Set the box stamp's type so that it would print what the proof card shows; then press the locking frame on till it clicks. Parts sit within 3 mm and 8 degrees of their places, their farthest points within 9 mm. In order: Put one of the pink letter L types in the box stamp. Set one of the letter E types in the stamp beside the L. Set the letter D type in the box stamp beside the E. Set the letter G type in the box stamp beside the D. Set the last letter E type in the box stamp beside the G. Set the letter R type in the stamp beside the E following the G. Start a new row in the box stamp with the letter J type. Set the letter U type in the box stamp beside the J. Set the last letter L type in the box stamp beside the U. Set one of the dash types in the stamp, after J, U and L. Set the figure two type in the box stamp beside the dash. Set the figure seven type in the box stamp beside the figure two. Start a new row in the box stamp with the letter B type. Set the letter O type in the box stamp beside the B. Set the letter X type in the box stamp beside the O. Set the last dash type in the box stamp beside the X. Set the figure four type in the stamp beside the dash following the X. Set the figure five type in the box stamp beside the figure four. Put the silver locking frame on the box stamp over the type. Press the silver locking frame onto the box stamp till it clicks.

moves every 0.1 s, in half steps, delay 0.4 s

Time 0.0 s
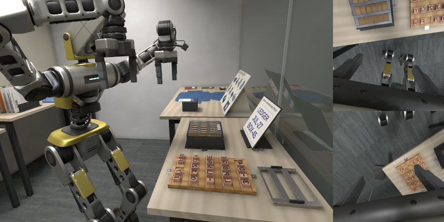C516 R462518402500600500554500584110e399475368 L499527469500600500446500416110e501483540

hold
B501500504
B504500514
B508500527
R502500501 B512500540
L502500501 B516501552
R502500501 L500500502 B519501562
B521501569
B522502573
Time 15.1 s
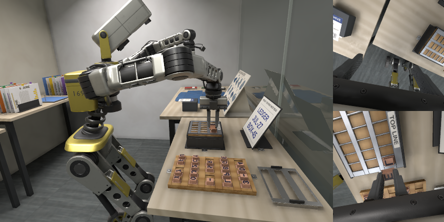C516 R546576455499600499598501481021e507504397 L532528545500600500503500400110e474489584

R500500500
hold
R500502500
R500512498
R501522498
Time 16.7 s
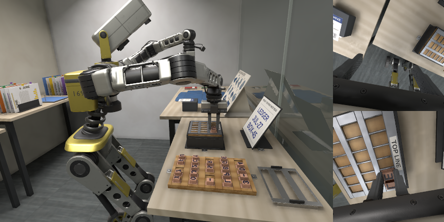C516 R549583463500600500598500480033e510509405 L532528545500600500503500400110e474489584

R501476496
R504468474
R508470447
R512486417
R516504400
R516520394e476504432
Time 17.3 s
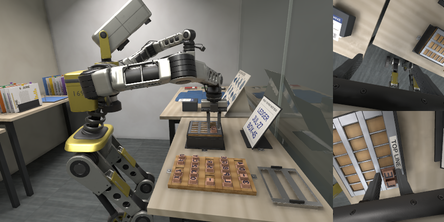C516 R549581463500600500598500480033e510508405 L532528545500600500503500400110e474489584

R515528396
R515530396
R515532396
R515532396
R515532398
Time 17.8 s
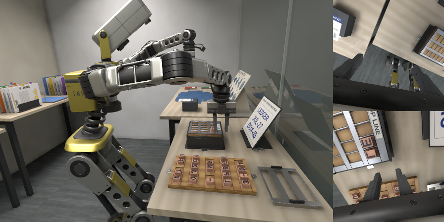C516 R552579441500600500598500480033e505507389 L532528545500600500503500400110e474489584

R515532404
R513528415
R510522436
R507514459
R504506483
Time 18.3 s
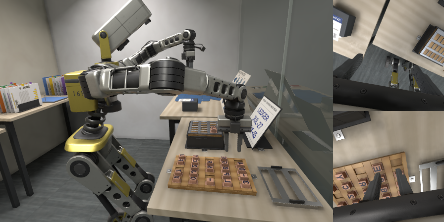C516 R556587413500600500598500480033e498512375 L532528545500600500503500400110e474489584

R501500496
hold
hold
R500516500
R500530500e506508507
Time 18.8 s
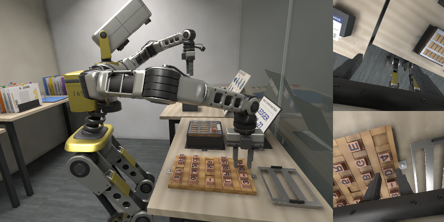C516 R558593398500600500598500480033e495515371 L532528545500600500503500400110e474489584

R500526500
R500510502
hold
R500500500
R500500500500500500467
hold
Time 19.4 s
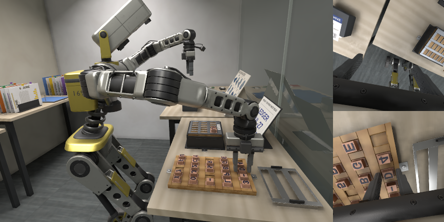C516 R558597398500600500598500480033e496516372 L532528545500600500503500400110e474489584

hold
hold
R500498500
R500486500
R500470502
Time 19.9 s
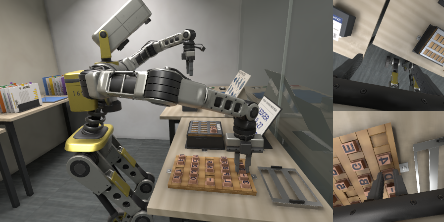C516 R558597398500600500598500480021e496517372 L532528545500600500503500400110e474489584

R500444508
R496424519
R494424546
R491440576
R489462595
R487478606e527476547
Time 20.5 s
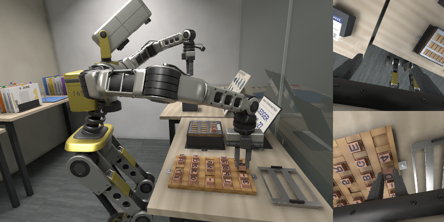C516 R558590399500600500598500480021e495514371 L532528545500600500503500400110e474489584

R486490608
R488496607
R488500607
R488502607
R488500607
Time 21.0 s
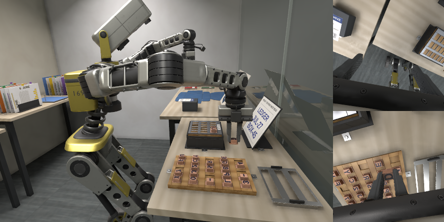C516 R556576419500600500598500480021e499506378 L532528545500600500503500400110e474489584

R487500606
R488502601
R488504591
R492508563
R496510538
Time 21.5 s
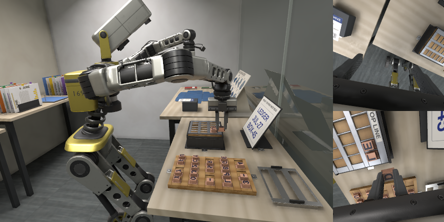C516 R553576449500600500598500480021e507505395 L532528545500600500503500400110e474489584

R498506517
R499502504
hold
hold
R500500500
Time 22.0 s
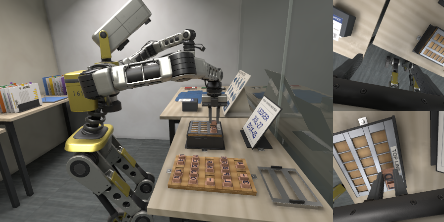C516 R550578469500600500598500480021e510507411 L532528545500600500503500400110e474489584

hold
R500506500
R500518498
R500524498
R500522500
R500514500
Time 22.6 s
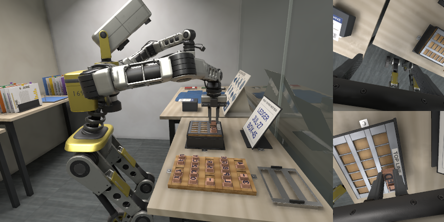C516 R550578470500600500598500480021e510508411 L532528545500600500503500400110e474489584

R500510500
R500506500
hold
R500504500500498500512
hold
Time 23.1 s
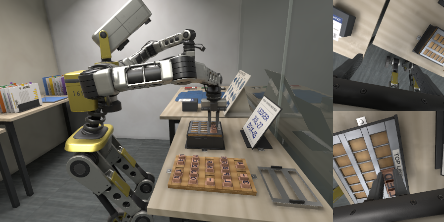C516 R550583469500600500598500480021e511510411 L532528545500600500503500400110e474489584

hold
hold
R500492500
R500482500
R499474488e498480490
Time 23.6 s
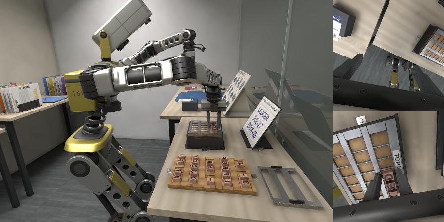C516 R550584469500600500598500481033e511511411 L532528545500600500503500400110e474489584

R499468467e493472471
R499472441
R495488415
R495506400
R495518399
R495524400
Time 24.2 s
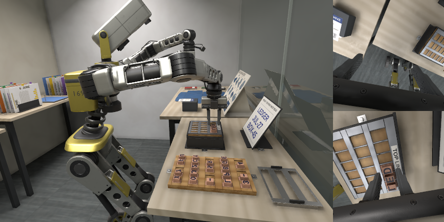C516 R550578466501600500598499481033e510507408 L532528545500600500503500400110e474489584

R494530403
R494536405
R494540405
R495540409e470510451
R495534417e475510461
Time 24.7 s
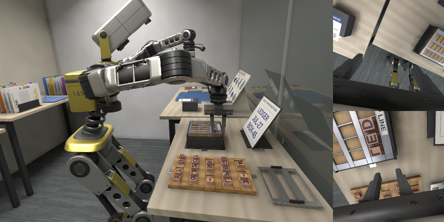C516 R549580441501600500598499481033e504506387 L532528545500600500503500400110e474489584

R497526435
R500520455
R500512475
R500504490
hold
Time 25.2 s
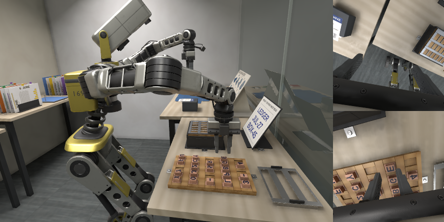C516 R547590416500600500598500481033e495510372 L532528545500600500503500400110e474489584

hold
hold
R500514502
R499528502
R498524500
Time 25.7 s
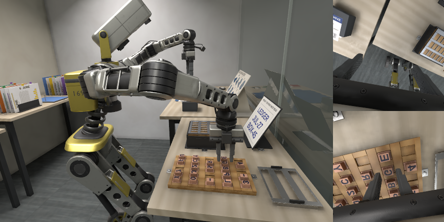C516 R547593410500600500598500481033e493512369 L532528545500600500503500400110e474489584

R500512500
hold
hold
R500498500500500500467
hold
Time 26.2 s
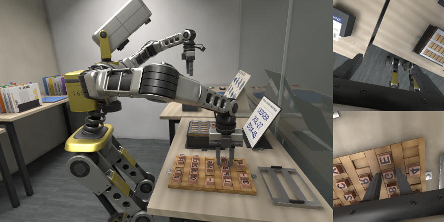C516 R547597410500600500598500481033e494514369 L532528545500600500503500400110e474489584

R500500500
hold
R500498500
R500488500
R500472500
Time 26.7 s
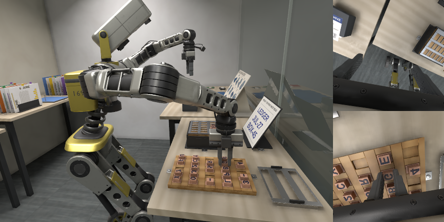C516 R547597410500600500598500480021e494514369 L532528545500600500503500400110e474489584

R501448504
R501430514
R503428540
R504438569
R506456587e535472554
R506474597
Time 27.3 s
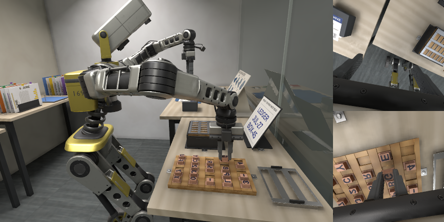C516 R547589411501600500598499481021e493511369 L532528545500600500503500400110e474489584

R507488601
R507496603
R507498603
R505500603
R505502601
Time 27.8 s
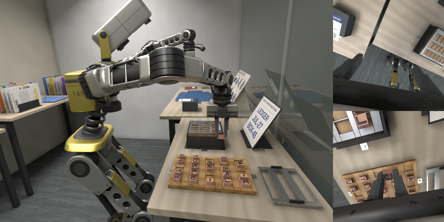C516 R548576431500600500598500481021e499504379 L532528545500600500503500400110e474489584

R507500601
R507500593
R504504581
R503508559
R502510534
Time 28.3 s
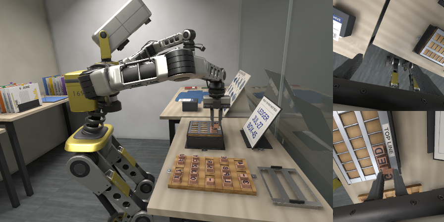C516 R550576459500600500598500481021e508505400 L532528545500600500503500400110e474489584

R503506514
R503502503
hold
hold
R500512500
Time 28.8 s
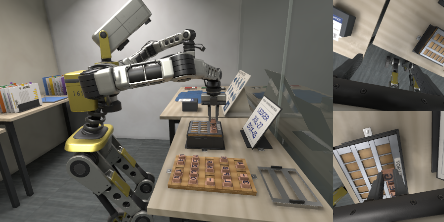C516 R551578475500600500598500480021e511508417 L532528545500600500503500400110e474489584

R500524500e501508504
R500524498e500506502
R498518500e500506500
R498512500e500504502
R500508500
hold
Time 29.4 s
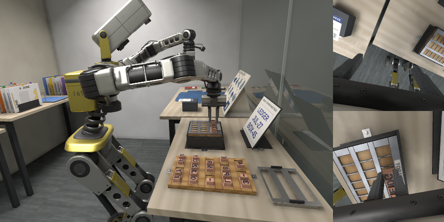C516 R551580476500600500598500480021e511510418 L532528545500600500503500400110e474489584

R500502500500500500512
hold
hold
hold
hold
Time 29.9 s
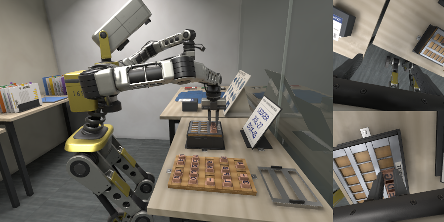C516 R551583476500600500598500481021e511510418 L532528545500600500503500400110e474489584

R500490500
R501478496
R499470480
R498468457
R498478431
R496494411
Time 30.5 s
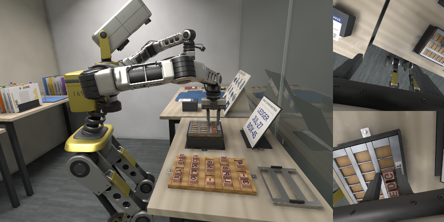C516 R551582476500600500598500481033e511510418 L532528545500600500503500400110e474489584

R495506400
R495512400
R496522402
R496532404
R495542409
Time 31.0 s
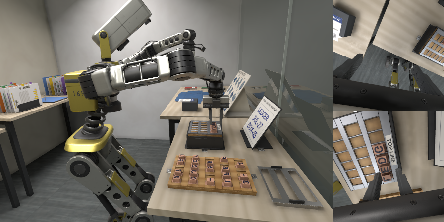C516 R551577459501600500598499481033e509506404 L532528545500600500503500400110e474489584

R496544413e475514446
R496544421
R496538429
R496528448
R499516467
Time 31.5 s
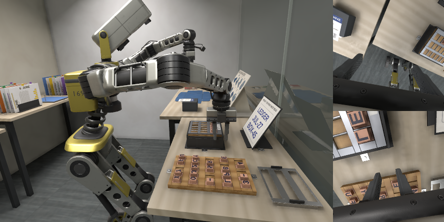C516 R549585433500600500598500481033e503508384 L532528545500600500503500400110e474489584

R501506485
hold
R500500500
hold
R500502500
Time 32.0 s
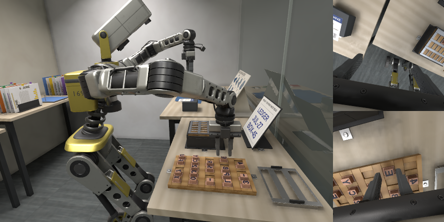C516 R548593419500600500598500481033e498512375 L532528545500600500503500400110e474489584

R500516500
R500528500
R500524500
R500510502
hold
R500500500
R500500500500500500467
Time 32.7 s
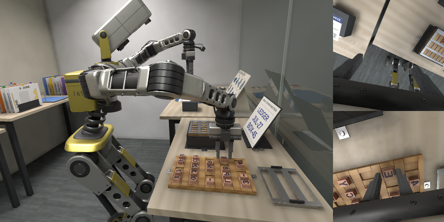C516 R548596419500600500598500481033e498513375 L532528545500600500503500400110e474489584

hold
hold
hold
R500498500
R500486500
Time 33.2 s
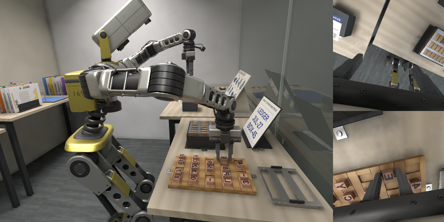C516 R549597419500600500598500481028e498514375 L532528545500600500503500400110e474489584

R500468500
R502440508
R501420522
R502424555e513460528
R505442583
R507464601
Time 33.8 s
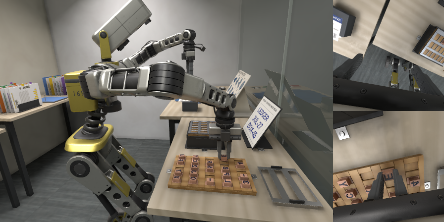C516 R549594419500600500598500481021e498513374 L532528545500600500503500400110e474489584

R507480609
R505492612
R508498613
R507502611
R507500611
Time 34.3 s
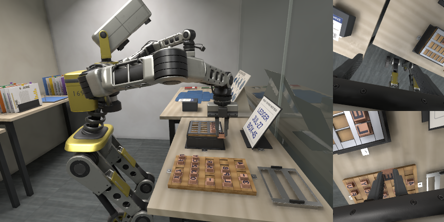C516 R550577435500600500598500481021e502505384 L532528545500600500503500400110e474489584

R506502605e510506596
R506502595
R504506569
R503510540
R502508516
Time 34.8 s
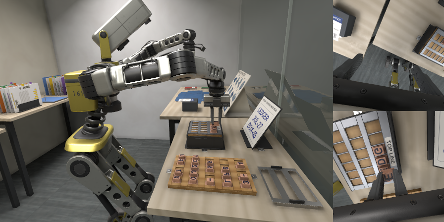C516 R552576465500600500598500480021e510507408 L532528545500600500503500400110e474489584

R501502504
R500500500
hold
R500502500
R500512500
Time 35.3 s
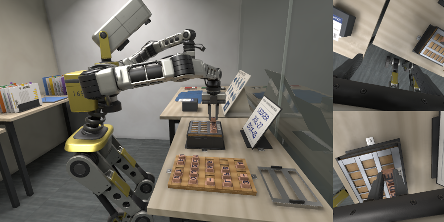C516 R553578482500600500598500480021e511509424 L532528545500600500503500400110e474490584

R500522500
R500524500
R500520500
R500512500
R500506500
R500504500
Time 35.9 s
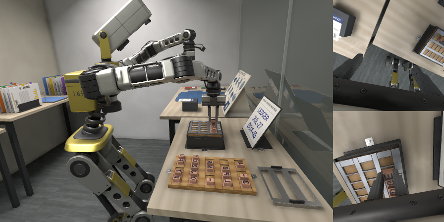C516 R553581482500600500598500481021e511510425 L532528545500600500503500400110e474490584

R500502500500500500512
hold
R500502500
hold
hold
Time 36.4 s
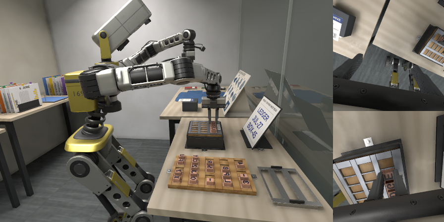C516 R553583482500600500598500480022e511512425 L532528545500600500503500400110e474490584

R500490500
R499478496
R495468479
R490468455
R481478428
R475492409
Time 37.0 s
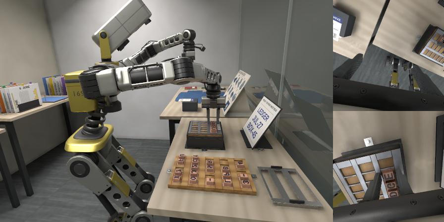C516 R552582482500600500598500481033e511512425 L532528545500600500503500400110e474490584

R473502400
R473508400
R473514402
R474518403e468494415
R474526403
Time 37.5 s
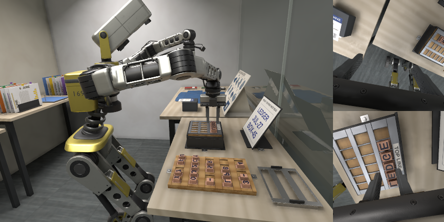C516 R548577465501600500598499481033e510505408 L532528545500600500503500400110e474490584

R476532405
R474538405
R475538409
R476536415
R481534424
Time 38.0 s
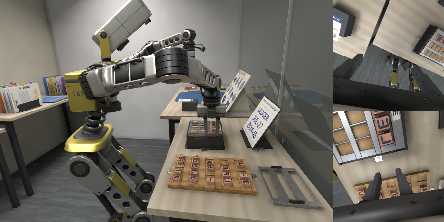C516 R540582438501600500598499481033e502504384 L532528545500600500503500400110e474489584

R485526446
R490514467
R496506484
hold
hold
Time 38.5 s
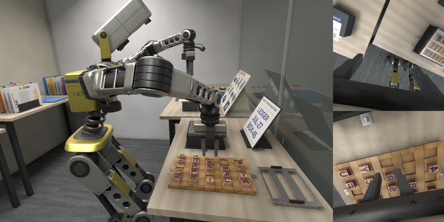C516 R534591415500600500598500480033e490509366 L532528545500600500503500400110e474489584

hold
R500514500e508498508
R500528500e508506506
R500524500e508508506
R500512500
hold
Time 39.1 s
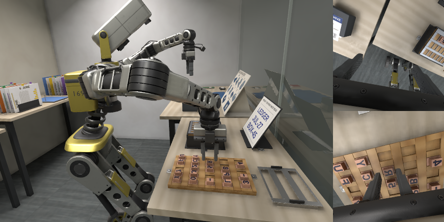C516 R533593413500600500598500481033e488510364 L532528545500600500503500400110e474489584

hold
R500500500500500500467
hold
hold
hold
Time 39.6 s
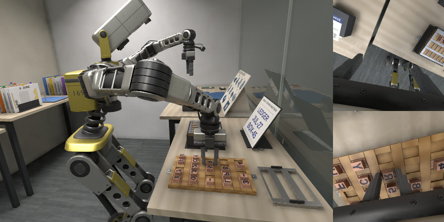C516 R534597413500600500598500481033e489511365 L532528545500600500503500400110e474489584

R500498500
R500486500
R500470500
R501448506
R504430516
R511428539
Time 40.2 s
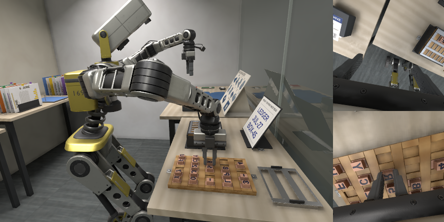C516 R533597413500600500598500481021e489511365 L532528545500600500503500400110e474489584

R517438566
R524456585
R526474595e552480574
R525490599
R525496601
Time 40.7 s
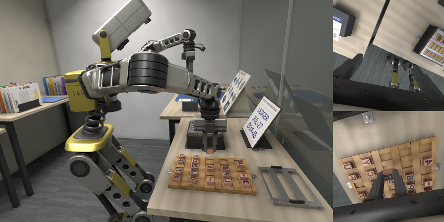C516 R535583416501600500598499481021e489506365 L532528545500600500503500400110e474489584

R527498600
R527500600
R527500600
R527500598
R525500599
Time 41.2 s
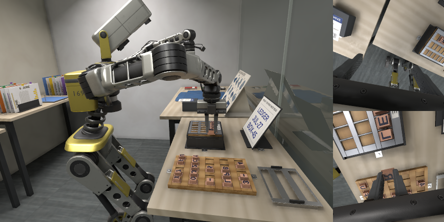C516 R541576442500600499598500480021e502502384 L532528545500600500503500400110e474489584

R525500599
R525502591
R523504581
R515508556
R510510533
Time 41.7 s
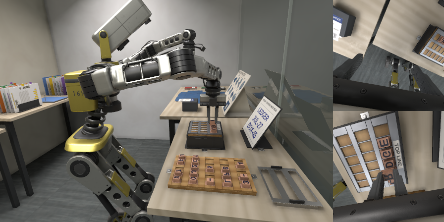C516 R549576469500600500598500480021e510506410 L532528545500600500503500400110e474489584

R505506513
hold
hold
hold
hold
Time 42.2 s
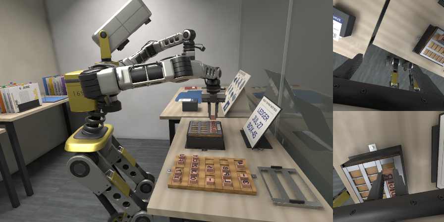C516 R554578487500600500598500481021e510511431 L532528545500600500503500400110e474489584

hold
R500512500
R502524500
R500526500
R500518500
R500512500
R500508500
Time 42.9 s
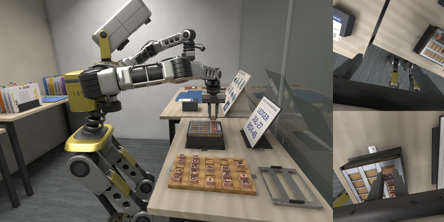C516 R554579488500600500598500480021e510512431 L532528545500600500503500400110e474489584

hold
R500504500500500500512
hold
hold
hold
